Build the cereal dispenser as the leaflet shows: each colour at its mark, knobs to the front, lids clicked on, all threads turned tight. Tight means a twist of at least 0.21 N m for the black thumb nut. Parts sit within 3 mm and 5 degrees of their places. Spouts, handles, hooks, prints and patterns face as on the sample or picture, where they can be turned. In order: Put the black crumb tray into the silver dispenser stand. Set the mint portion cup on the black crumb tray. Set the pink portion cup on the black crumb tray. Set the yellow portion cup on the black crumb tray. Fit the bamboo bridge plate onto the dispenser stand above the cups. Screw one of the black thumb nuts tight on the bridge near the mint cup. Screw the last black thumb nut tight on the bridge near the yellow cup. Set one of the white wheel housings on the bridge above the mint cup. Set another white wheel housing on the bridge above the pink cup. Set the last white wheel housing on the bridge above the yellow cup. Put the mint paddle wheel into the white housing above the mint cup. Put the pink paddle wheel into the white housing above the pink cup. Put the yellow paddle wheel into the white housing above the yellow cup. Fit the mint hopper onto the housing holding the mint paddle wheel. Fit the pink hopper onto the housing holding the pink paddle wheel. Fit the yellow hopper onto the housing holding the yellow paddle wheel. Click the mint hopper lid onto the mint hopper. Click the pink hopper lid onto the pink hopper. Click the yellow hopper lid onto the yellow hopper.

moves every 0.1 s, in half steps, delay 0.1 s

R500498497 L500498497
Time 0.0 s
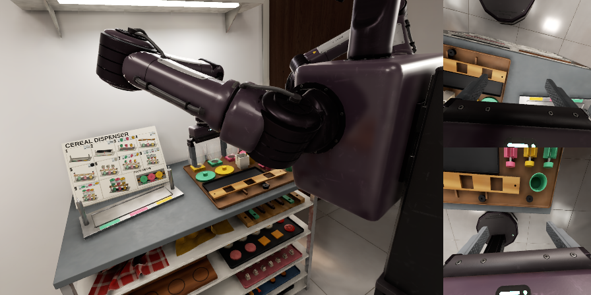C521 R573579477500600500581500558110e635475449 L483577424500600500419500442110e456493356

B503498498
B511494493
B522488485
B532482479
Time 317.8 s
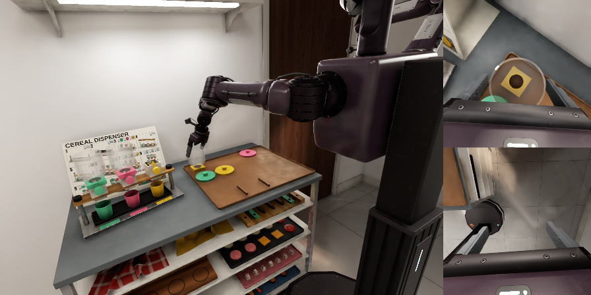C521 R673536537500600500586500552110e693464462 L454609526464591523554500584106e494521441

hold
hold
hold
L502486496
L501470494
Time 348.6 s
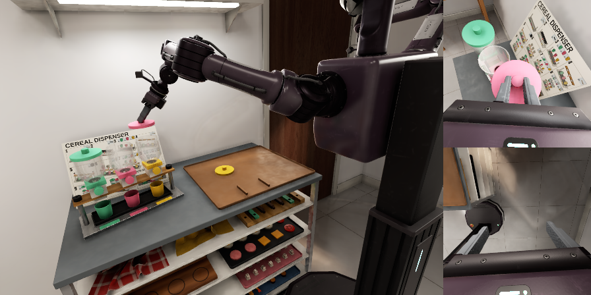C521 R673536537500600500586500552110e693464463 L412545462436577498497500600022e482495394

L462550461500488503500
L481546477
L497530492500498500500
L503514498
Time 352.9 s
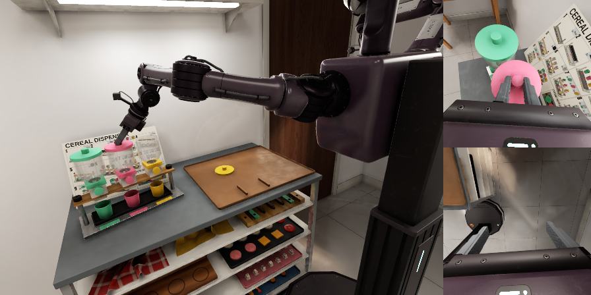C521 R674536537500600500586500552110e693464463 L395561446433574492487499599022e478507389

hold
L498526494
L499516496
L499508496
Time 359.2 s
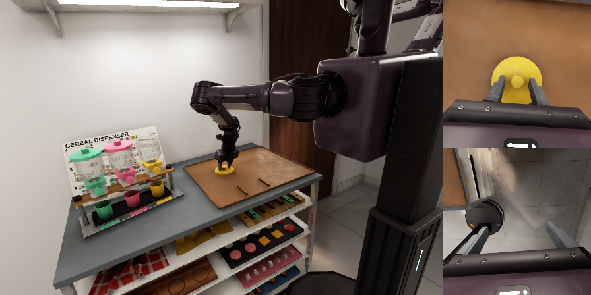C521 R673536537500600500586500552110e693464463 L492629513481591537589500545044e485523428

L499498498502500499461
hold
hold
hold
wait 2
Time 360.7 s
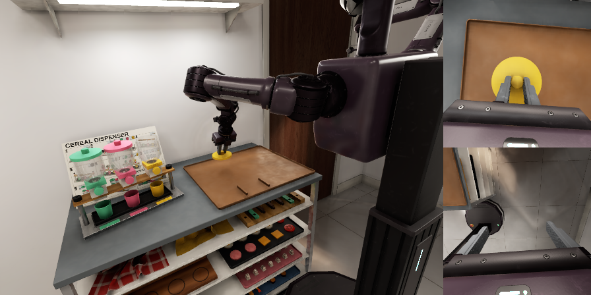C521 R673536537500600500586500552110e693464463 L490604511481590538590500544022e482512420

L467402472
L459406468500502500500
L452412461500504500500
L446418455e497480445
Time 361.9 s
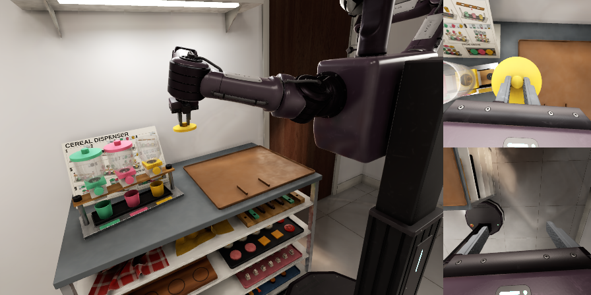C521 R673536537500600500586500552110e693464463 L451557481484591539592499539022e479505384

L420468437
L423478437498502501500
L430496444
L444516454
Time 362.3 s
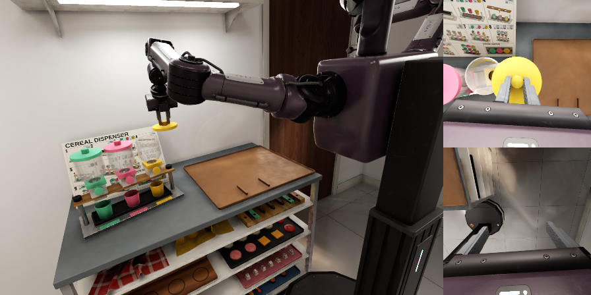C521 R673536537500600500586500552110e693464463 L434552468485591539593499538022e480506379

L467526472
L489526488501500502500
L499514496
L503502498
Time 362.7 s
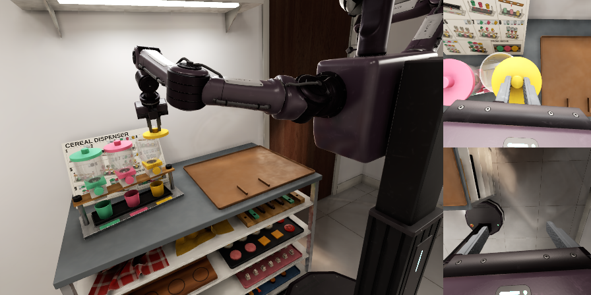C521 R672536537500600500586500552110e693464463 L427557463484591539593500538022e480509377

hold
hold
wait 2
L504498499
hold
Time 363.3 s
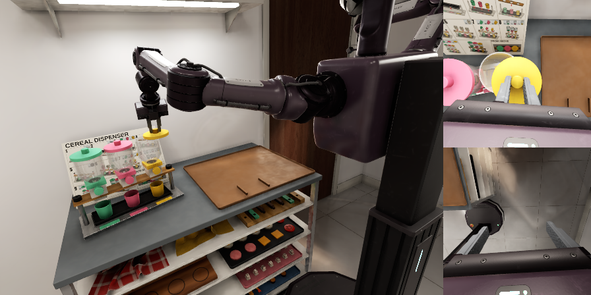C521 R672536537500600500586500552110e693464463 L427557463484591539593500538022e480509377

L504498499
hold
hold
hold
L492494499501500509500
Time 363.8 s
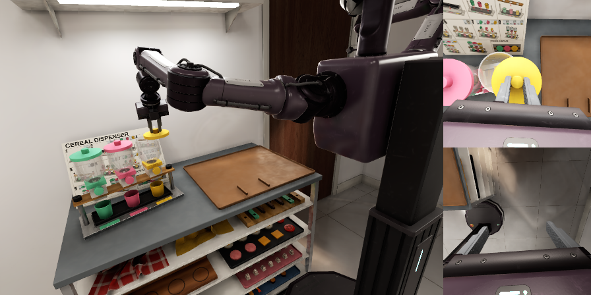C521 R673536537500600500586500552110e693464463 L427557463484591539593500538022e480509377

L480492497500500517500
L473492497501500519500
L469494498500500517500
L474498499
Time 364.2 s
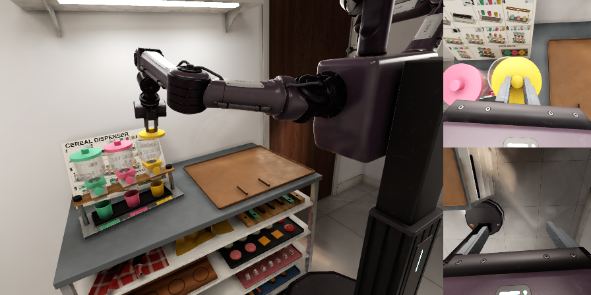C521 R673536537500600500586500552110e693464463 L423556463474588540592510538022e480510375

L484504499
L492508499
L497510500
L496506498
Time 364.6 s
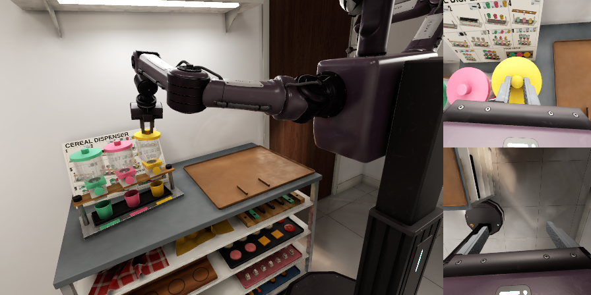C521 R672536537500600500586500552110e693464463 L419558463472588539592513538022e480510376

L493502497
L493500497500500497500
L497502500501500492500
L499504498501500487500e499480526
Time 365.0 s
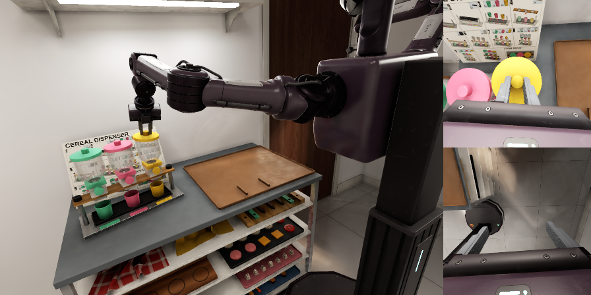C521 R673536537500600500586500552110e693464463 L417559463474588540592511538022e479510377

L499504498501500484500
L502502499501500487500
L503506498499500491500
L503504498499500496500
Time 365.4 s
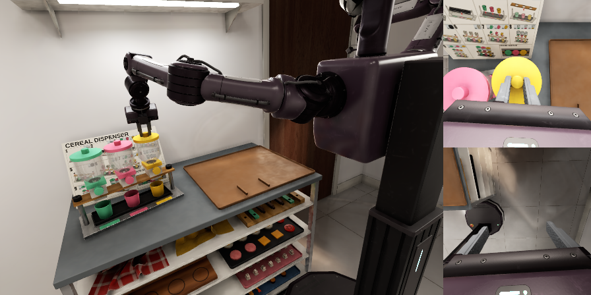C521 R672536537500600500586500552110e693464463 L416561463483590540593501538022e479507382

hold
hold
L503506498
L504514499
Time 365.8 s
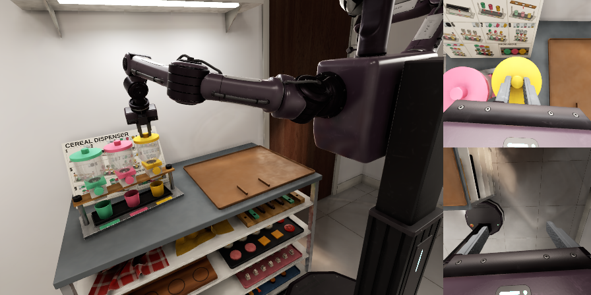C521 R673536537500600500586500552110e693464463 L417561463484590540593500538022e479506383

L503520500
L502528499
L500536497
L500544497
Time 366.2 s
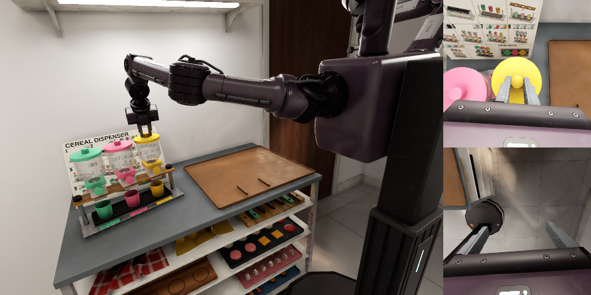C521 R673536536500600500586500552110e693464463 L417561463483589541593501538022e479507382

hold
hold
hold
L498530494
L498518494
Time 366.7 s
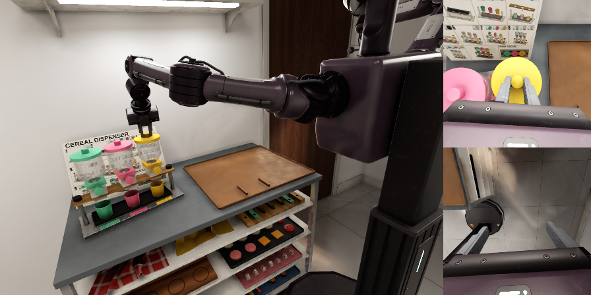C521 R674536537500600500586500552110e692464463 L417562464482589542593501538022e479508382

L500510493
L501504494
hold
L502502496
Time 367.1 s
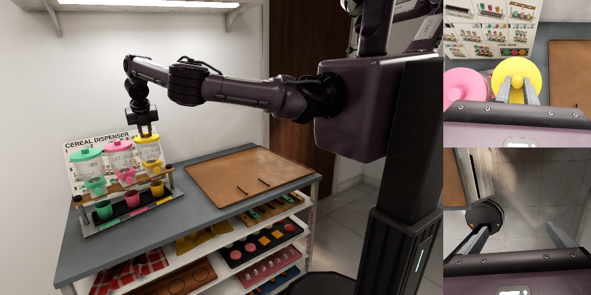C521 R673536537500600500586500552110e692464463 L417562464484590540593500537022e479507383

hold
hold
L502498496
L504496495
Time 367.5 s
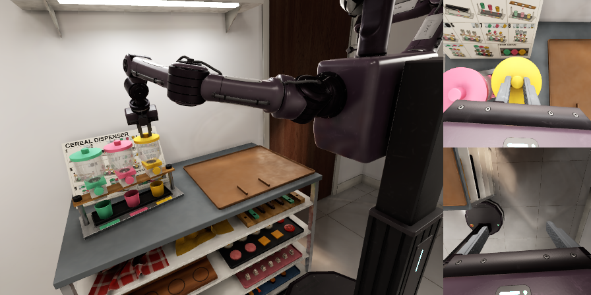C521 R673535537500600500586500552110e693464463 L417562463484590540593500538022e479507383

L505494496
L505494496
L505498496
L503502498500500500516
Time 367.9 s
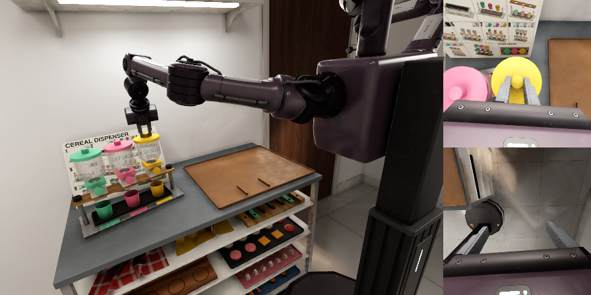C521 R672535537500600500586500552110e693464463 L417561463484590540593500538022e479507382

L503502498
hold
hold
hold
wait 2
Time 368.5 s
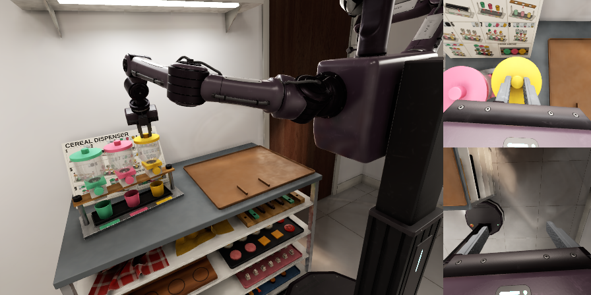C521 R673536537500600500586500552110e693464463 L417562463484590540593500538022e479507382

hold
L503496498500500500540
L503488498500500500540
L503474498500500500528
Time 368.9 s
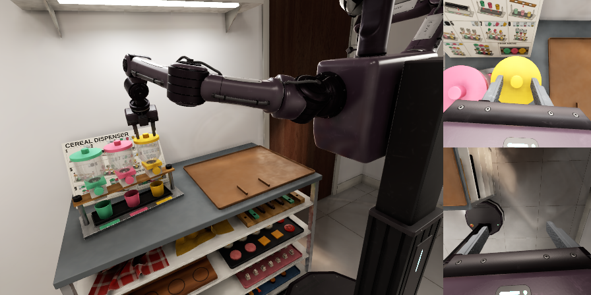C521 R672536537500600500586500552110e693464463 L417562463484590540593500538059e479507382

L506456498
L514440495
L532436487
L549438479e510482470
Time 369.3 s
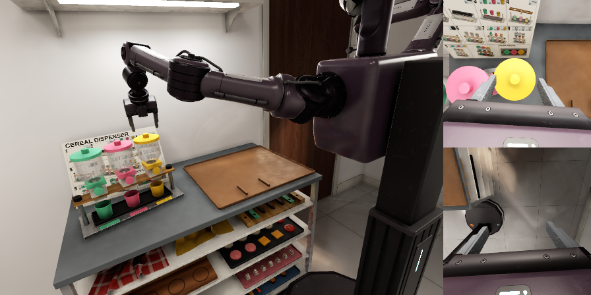C521 R672536537500600500586500552110e693464463 L419552462484590540593500538080e480505383

L557444473e517474458
L559454472e519470459
L546470479e518476467
L529482489e512484482
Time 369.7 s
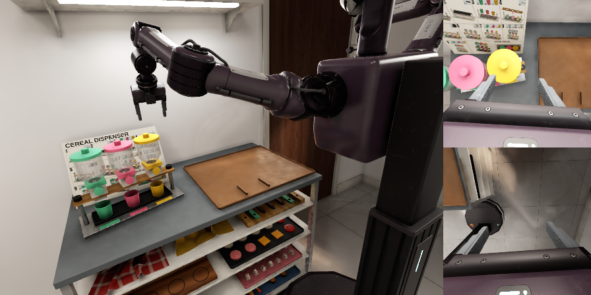C521 R673535537500600500586500552110e693464463 L430541457484590540593500538080e483500374

L514492495e507490493
hold
hold
hold
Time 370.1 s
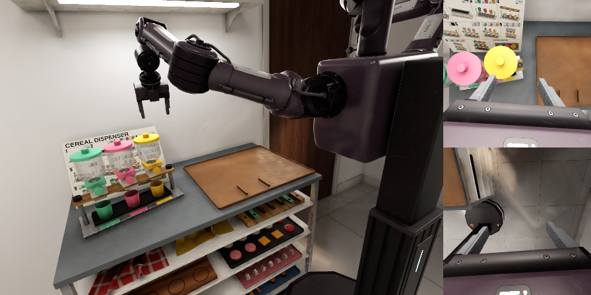C521 R672536537500600500586500552110e693464463 L433540456484590540593500538080e484498371

hold
hold
hold
hold
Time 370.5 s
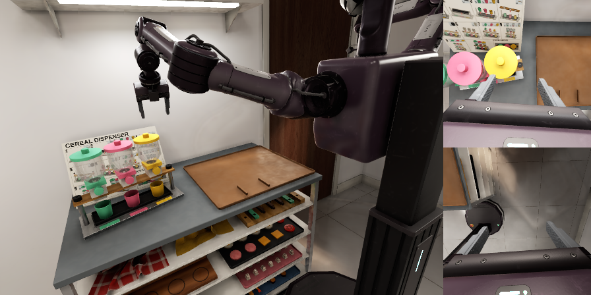C521 R673535537500600500586500552110e693464463 L433539456484590540593500538080e484498371

hold
hold
hold
hold
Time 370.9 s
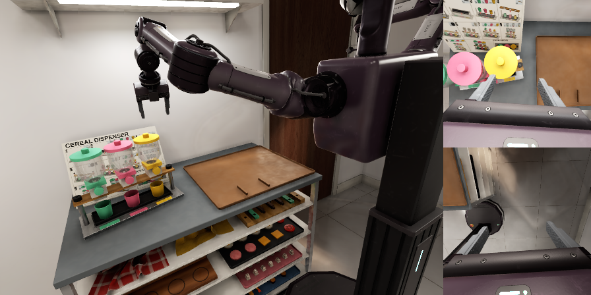C521 R673536537500600500586500552110e693464463 L433539456484590540593500538080e484498371

hold
hold
hold
hold
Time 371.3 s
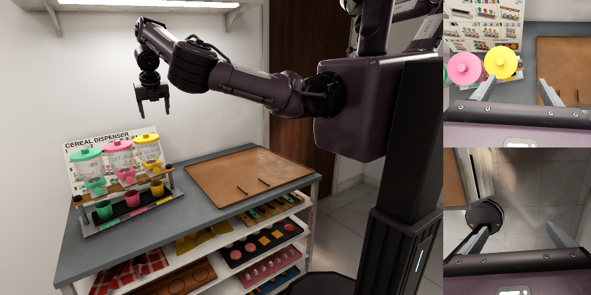C521 R673536537500600500586500552110e693464463 L433539456484590540593500538080e484498371

done
